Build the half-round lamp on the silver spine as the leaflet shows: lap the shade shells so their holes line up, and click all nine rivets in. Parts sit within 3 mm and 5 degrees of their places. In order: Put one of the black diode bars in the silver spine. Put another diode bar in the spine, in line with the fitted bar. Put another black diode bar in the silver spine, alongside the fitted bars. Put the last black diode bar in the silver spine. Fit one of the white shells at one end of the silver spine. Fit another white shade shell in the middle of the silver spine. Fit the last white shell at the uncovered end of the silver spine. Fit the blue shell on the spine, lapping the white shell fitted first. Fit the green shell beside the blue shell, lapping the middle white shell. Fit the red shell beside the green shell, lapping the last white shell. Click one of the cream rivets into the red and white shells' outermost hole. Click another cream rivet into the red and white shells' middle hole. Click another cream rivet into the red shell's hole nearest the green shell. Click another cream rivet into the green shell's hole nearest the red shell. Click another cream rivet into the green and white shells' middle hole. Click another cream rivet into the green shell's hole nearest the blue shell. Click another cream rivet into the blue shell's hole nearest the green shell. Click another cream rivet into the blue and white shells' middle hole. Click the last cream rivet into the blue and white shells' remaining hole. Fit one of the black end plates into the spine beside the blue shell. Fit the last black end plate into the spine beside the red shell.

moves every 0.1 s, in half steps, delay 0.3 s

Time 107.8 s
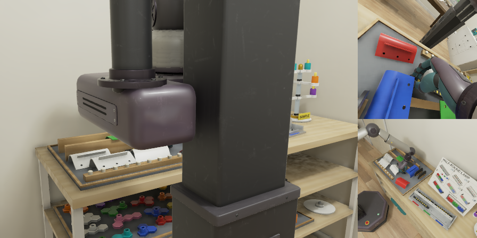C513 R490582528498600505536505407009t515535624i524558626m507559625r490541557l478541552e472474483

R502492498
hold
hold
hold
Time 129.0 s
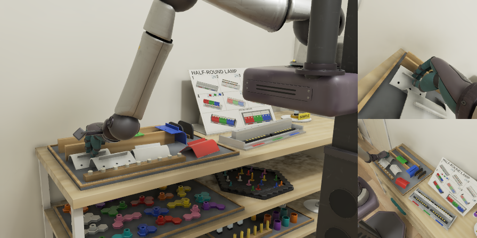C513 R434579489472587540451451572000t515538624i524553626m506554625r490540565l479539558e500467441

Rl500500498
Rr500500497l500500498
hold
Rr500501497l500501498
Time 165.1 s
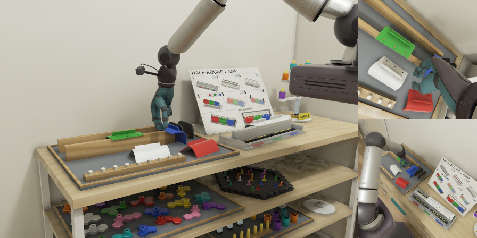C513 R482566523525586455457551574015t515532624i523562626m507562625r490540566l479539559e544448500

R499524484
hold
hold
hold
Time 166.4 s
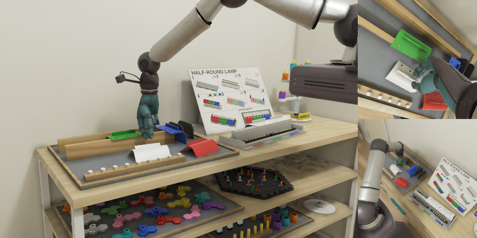C513 R476571517528580447464560571015t515532624i523562626m507562625r490540566l479539559e541459501

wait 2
R505512495500502502500
R507524493
R508532488500502500500
R508532488
R508526488
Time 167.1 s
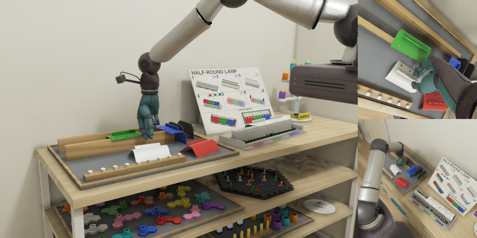C513 R476572517527580447464560572015t515532624i523562626m507562625r490540566l479539559e541459501

R508522488
hold
R505506495
hold
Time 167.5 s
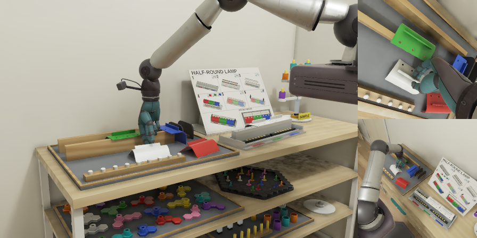C513 R477577515527580447464560572015t515532624i523562626m507562625r490540566l479539559e540461500

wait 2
Rt500505500i500494500m500495500
hold
Rt500505500i500494500m500495500
Rt500505500i500494500m500495500
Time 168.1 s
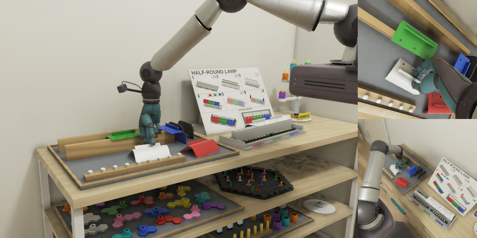C513 R478579514527580447464560572015t515532624i523562626m507562625r490540566l479539559e539462500

Rt500505500i500494500m500495500
Rt500505500i500496499m500494500
Rt500505498i499496498m499499499
Rt501510496i499495497m499497497r500500497l500501498
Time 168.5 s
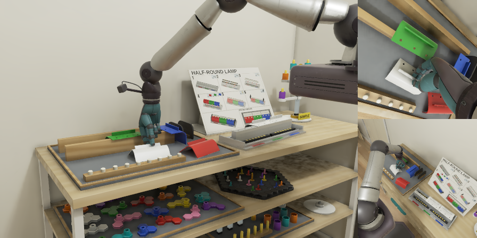C513 R478579514527580447464560572003t515537625i524555626m507556625r490540566l479539559e539462500

Rt502516493i499496497m499496496l501500497
Ri499497498r500500497l501501497
Rt502514495r500500497l501501498
Rt502512496i498493497r500500497l501500498
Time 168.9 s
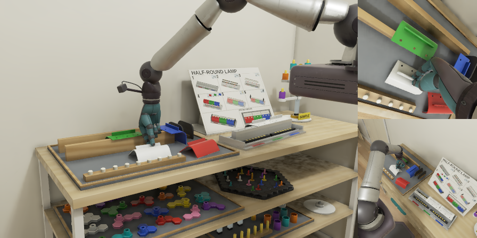C513 R478579514527580447464560572000t515537625i524551626m506554625r490540565l478539558e539462500

Rr500500497l500500498
hold
Rr500500497l500500498
hold
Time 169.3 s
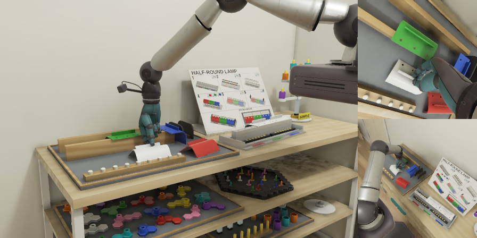C513 R478579514527580447464560572000t515539624i524553626m506554625r490540561l479540556e539462500

Rl500501498
R502490500m500495498r499501498
R502478500
R502466500
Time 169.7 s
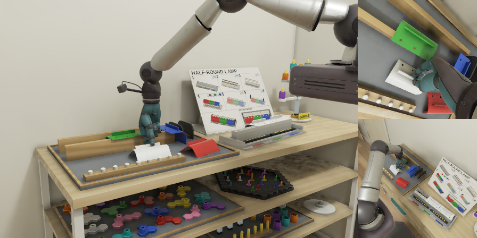C513 R478579514527580447464560572000t515539624i524553626m506554625r491540558l479540553e539462500

R504462499r500502499l500501499
R504466499
hold
R502488500
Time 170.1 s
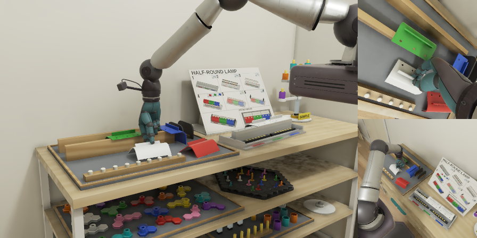C513 R478576514527580447464560572000t515539624i524553626m507554625r490541557l478541552e540459499

hold
hold
hold
hold
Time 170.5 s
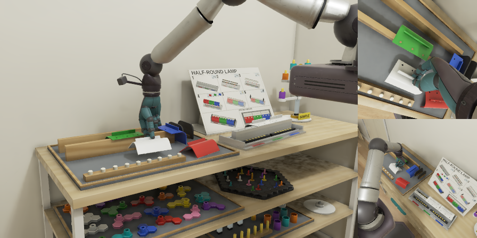C513 R478573514527580447464560572000t515539624i524553626m507554625r490542556l478542551e541457499

B500504500
B500513500
B501525500
B501538500
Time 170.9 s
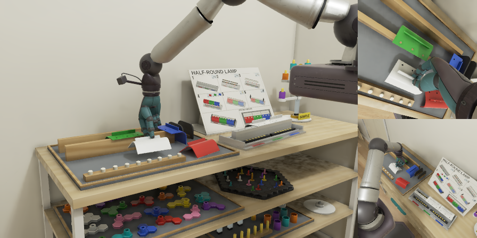C513 R478572514527580447464560572000t515539624i524553626m507554625r490542556l478542551e540457499

B501547501
B501553501
B501554501
B501552500
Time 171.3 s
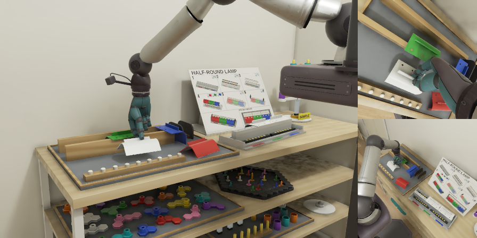C513 R467572508527580446464560572000t515539624i524553626m507554625r490542556l478542551e532457494

B501547500
B501539500
B501527500
B501514500
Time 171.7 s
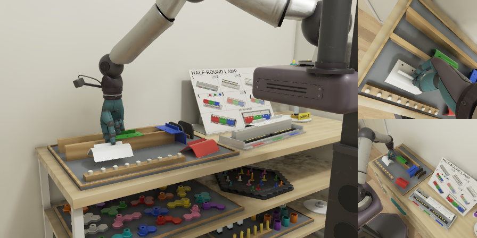C513 R447572495527580447464560572000t515539624i524553626m507554625r490542556l478542551e512457481

hold
hold
hold
hold
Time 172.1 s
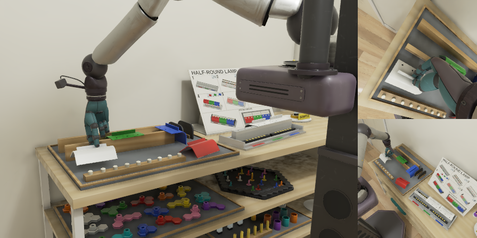C513 R438572489527580447464560572000t515539624i524553626m507554625r490542556l478542551e501457475

hold
hold
R504498499
hold
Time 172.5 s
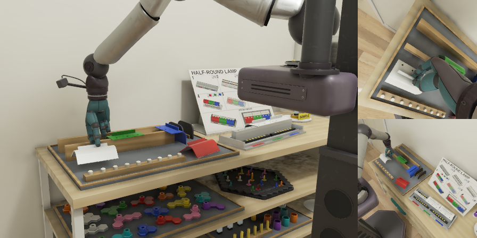C513 R438572490527580447464560572000t515539624i524553626m507554625r490542556l478542551e501457475

hold
R508472499500502500500
R518448499502508500500
R552434495504524501500
R590440491509540503500
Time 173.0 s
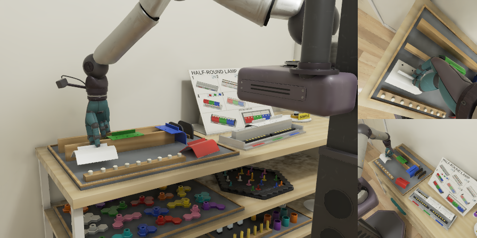C513 R438572490527580447464560572000t515539624i524553626m507554625r490542556l478542551e501457475

R622458488511556504500
R642476487513564504500
R650490485514568502500
R652494487514570502500
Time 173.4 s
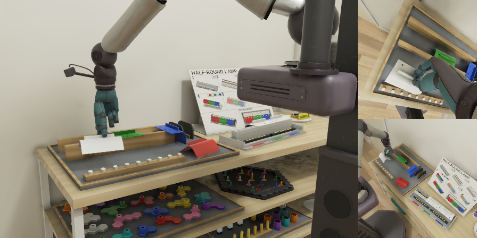C513 R449563489516582446477557579000t515539624i524553626m507554625r490542556l478542551e507441470

R649496494516570499500
R644496500516572499500
R637498510516572497500
R630498515513572496500
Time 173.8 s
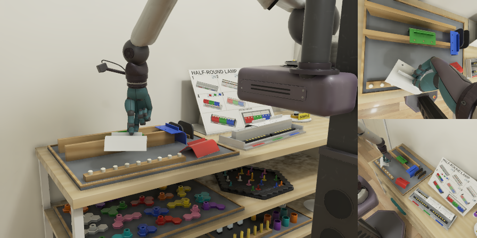C513 R469562487497586449505551586000t515539624i524553626m507554625r490542556l478542551e513431462

R625498520513570494500
R622498524513570492500
R618498529513570490500
R615498534513572490500
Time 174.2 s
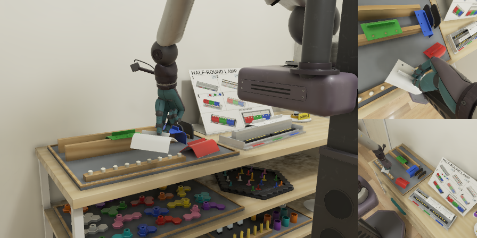C513 R492562489478590463544543579000t515539624i524553626m507554625r490542556l478542551e517425450

R610498541512572488500
R605498547510572488500
R598498555508570487500
R593498562508570487500
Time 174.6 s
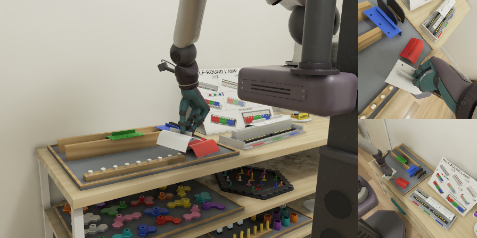C513 R510562495472594480574535558000t515539624i524553626m507554625r490542556l478542551e517426446

R589498570506570485500
R583498575504572485500
R580498580504572485500t503512496i498492497
R579498584502572486500
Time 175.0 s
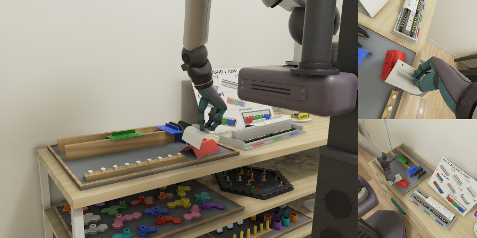C513 R524562503473596493591527531000t515539624i524553626m507554625r490542556l478542551e514429448

R576498591501570484500
R571498598499570484500
R564500607497570484500
R558498616494570487500
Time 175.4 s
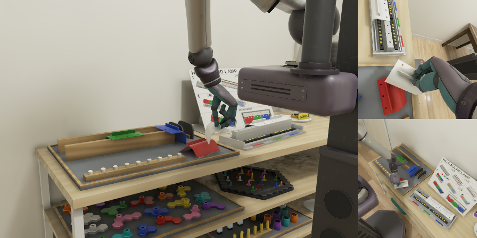C513 R536562517481598504598519492000t516539624i524553626m507554625r490542556l478542551e509435459

R555498625494570487500
R553500627492570487500m499496499
R551504625492568487500
R548508616492564489500
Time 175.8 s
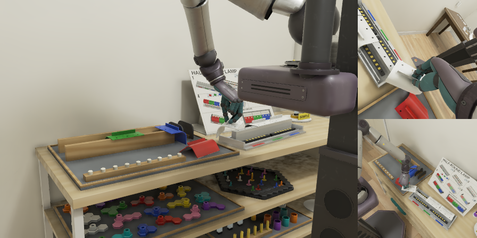C513 R548562537493600507586509450000t516539624i524553626m507554625r490542556l478542551e507448482

R536516585495548493500
R525522551497528496500
R512528524500514498500
R506528511500508500500
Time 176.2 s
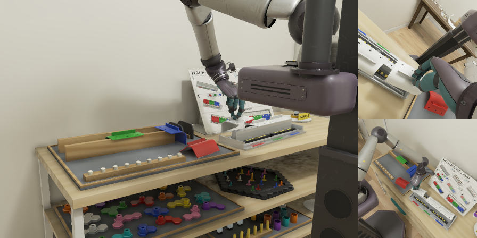C513 R555563554502600504566502425000t516539624i524553626m506554625r490542556l478542551e512458500

R505522507
R503512504
hold
hold
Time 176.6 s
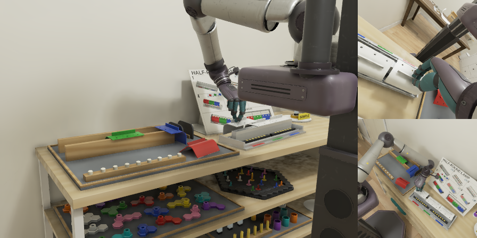C513 R557567559503600503558500419000t516539624i524553626m506554625r490542556l478542551e516466509

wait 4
R502500502497498494500
R502502502492496491500
R502506502
R502510502495498495500
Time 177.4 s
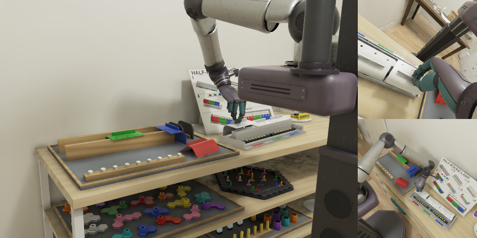C513 R557568559503600503558500419000t516539624i524553626m506554625r490542556l478542551e517466510

R504512501
R502514500
R502510498
R499506496
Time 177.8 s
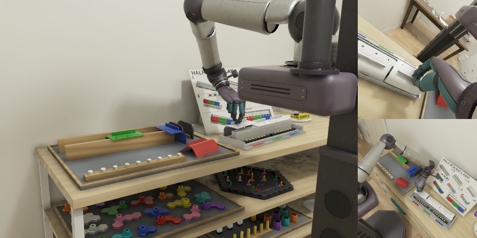C513 R557569560507600499559495420000t516539624i524553626m506554625r490542556l478542551e517470511

R500504498498500502500
R502504500497500505500
R505504503497500505500
R507504503495500507500
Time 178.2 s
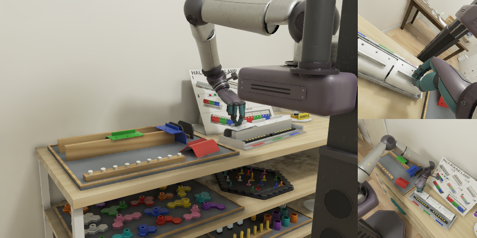C513 R557571560507600499559495420000t516539624i524553626m506554625r490542556l478542551e517471511

R507502503
hold
Rt501512496m500495498
hold
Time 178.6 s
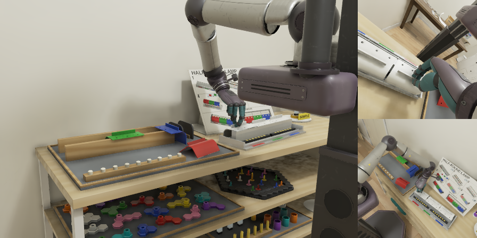C513 R557572560505600497559495420000t516539624i524553626m506554625r490542556l478542551e518471512

hold
Rt501506498i499496498m500498499
Rt501500500i500501500m499500500
Rt500498500i500502500m500502500
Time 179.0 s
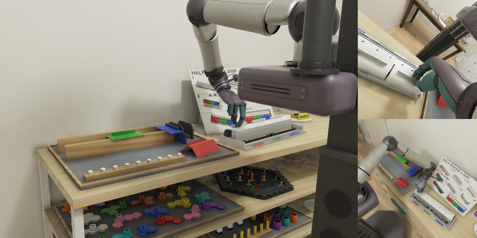C513 R558572560504600496559495420000t515539624i524553626m507554625r490542556l478542551e519471513

Rt500496500i500504500m500504500
Rt500493500i500509500m500508500r500499502l500499501
R502498500i500508500m500506500r500497503l500500503
Rt500497500i500505500r500498506l500499504
Ri500501500r500499504l501497504
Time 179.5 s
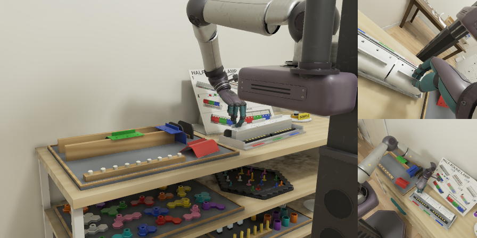C513 R558572560504600496559495420004t515536624i524555626m506556625r490542556l478542551e519471513

Rt500501500r500500503l501498505
R502498498r500500502
Rr500500502
Rr500500502l500500502
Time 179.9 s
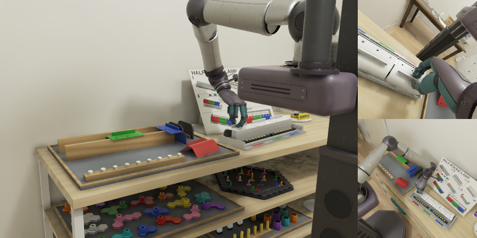C513 R558572560504600496559495420016t515531624i524562626m506562625r490540561l478540555e519471513

Rr500500502
Rr500500502
hold
R500488500500498500500
R496470499500496500500
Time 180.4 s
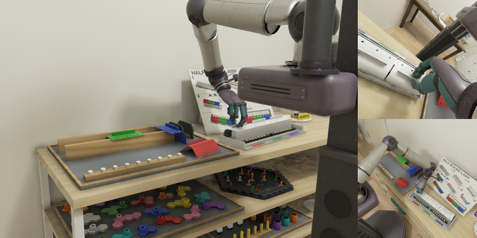C513 R558572560504600496559495420015t515532624i524562626m506562625r490540565l478539560e519471513

R477464496500482500500
R448472490500464502500
R423486486500446502500
R408494483500436502500
R402498484502430502500e445492414
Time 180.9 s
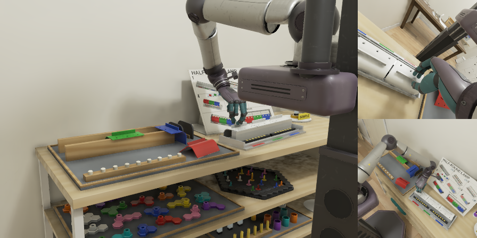C513 R556568560504600496564495423015t515532624i524562626m506562625r490540566l479539560e516467509

R400498482502430502500e449494411
R398498482500428502500e453498411
R400498482500428502500e460498415
R400498484500428502500e467496420
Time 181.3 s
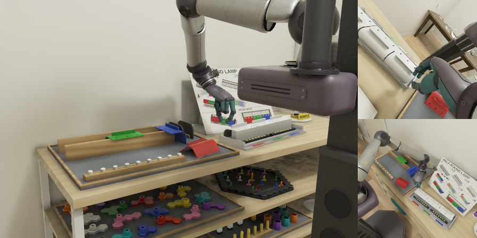C513 R541567558504600498586496450015t515532624i524562626m506562625r490540566l479539560e508465496

R400498484500428502500
R398498484500428502500
R398500484500428502500
R400500484500430502500
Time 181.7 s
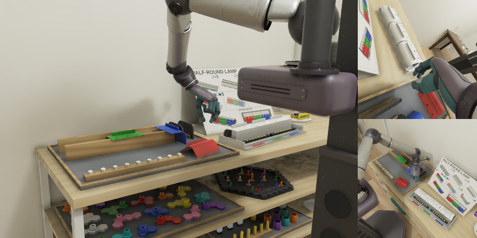C513 R524567555503600500599497487015t515532624i524562626m506562625r490540566l479539560e502464483

R402498484498430502500
R410498484498436502500
R423498486498446502500
R446498491500460502500
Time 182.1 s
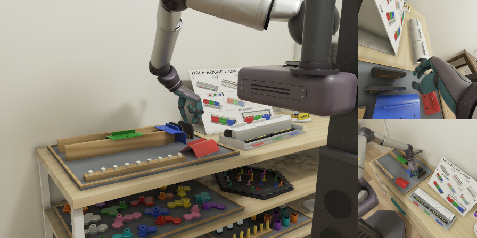C513 R508567553502600501596498527015t515532624i524562626m506562625r490540566l479539560e499463472

R468498493
hold
hold
hold
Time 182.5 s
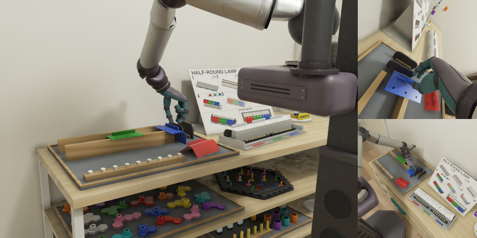C513 R495567551502600500584499554015t515532624i524562626m506562625r490540566l479539560e498462467

hold
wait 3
R504508501
R504518501
R504526501
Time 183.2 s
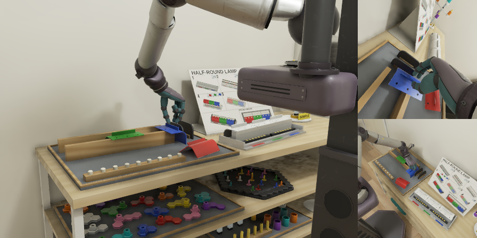C513 R494567551501600501583499556015t515532624i524562626m506562625r490540566l479539560e498462467

R504526499
R504520499
hold
hold
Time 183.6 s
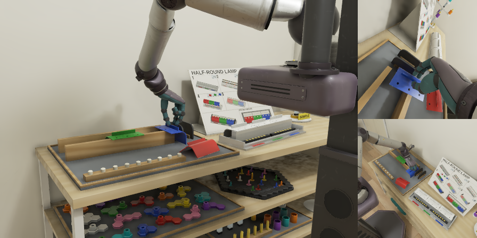C513 R495570551501600501583499556015t515532624i524562626m506562625r490540566l479539560e498465467

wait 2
Rt500505500i500494500m500495500
hold
Rt500505500i500494500m500494500
Rt500505500i500494500m500494500
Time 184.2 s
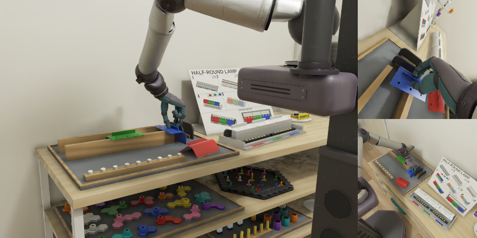C513 R495572551501600501583499556015t515532624i524562626m506562625r490540566l479539560e497466468

Rt500505500i500494500m500494500
Rt500505500m500495500
Rt500503499i499497499m500498499
Rt501508497i498495498m500496497r500501499l500500498
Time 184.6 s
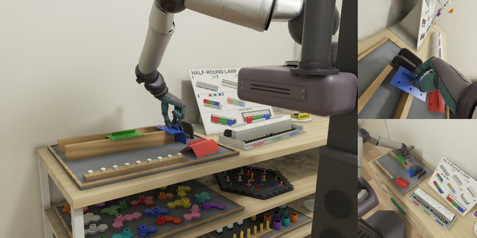C513 R495572551501600501583499556002t515537625i524555626m506555626r490540566l479539560e497466468

Rt501513495i498493497m499494496r500500497l501500497
Rt501514495
Rr500500497l501501497
Ri498493497r500500497
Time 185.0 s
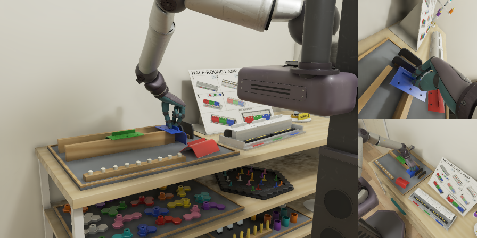C513 R495571551501600501583499555001t515538625i524553626m507554626r490540565l478539560e497466468

Rl500500498
Rr500500497l500500498
hold
Rt502513495r500501497l500501498
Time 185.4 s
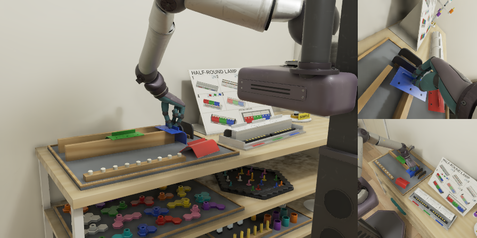C513 R495572551501600501583499556000t515539624i524553626m506553626r490540561l479540555e497466468

hold
R502484500
R502460500r499501498l500501498
R502426500
R504396499
R523390506500506500500r500502499
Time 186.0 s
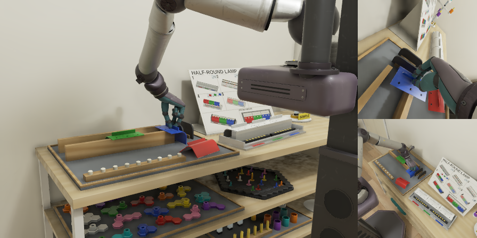C513 R495571551501600500583499556000t515539624i524553626m506553625r490541558l479541553e498464467

R558404517500518500500
R594434529500532500500
R620464539500540502500
R632484541500546502500
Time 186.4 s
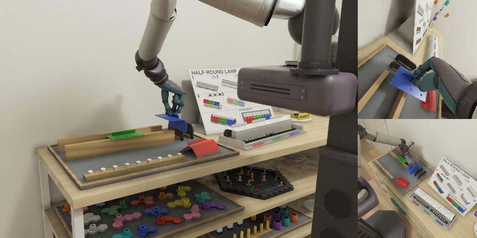C513 R495558551501600501583499555000t515539624i524553626m506553625r490542556l478542551e500456465

R639494544502548502500
R641496544502548500500
R643498543502548500500
R643498543502548500500
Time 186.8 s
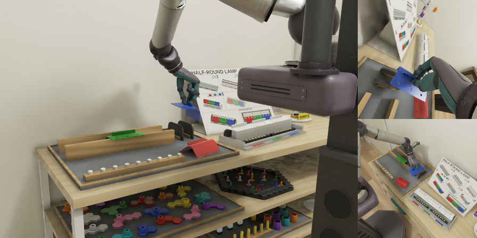C513 R512550557500600501593499538000t515539624i524553626m506553625r490543556l478542551e503450471

R643498543502548500500
R643498543502548500500
R643500543502548500500
R643500543502548500500
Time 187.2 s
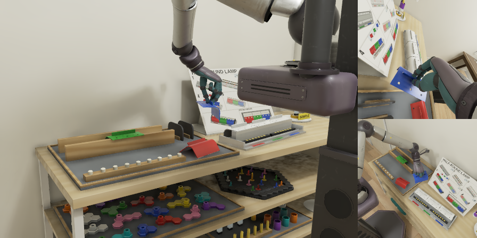C513 R537549565501600502600499508000t515539624i524553626m506553625r490543556l478542551e508450486

R643498545502548500500
R641498546502548500500
R643498543502548500500
R643500543502548500500
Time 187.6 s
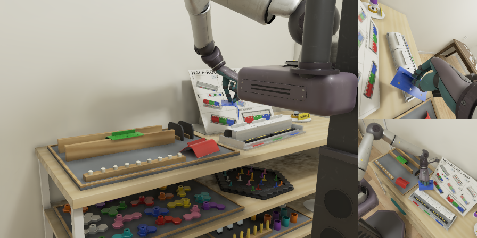C513 R559550572501600502598499482000t515539624i524553626m506553625r490543556l478542551e515453501

R641498544502548500500
R641500544502548500500
R641498544502548502500
R641504542502548502500
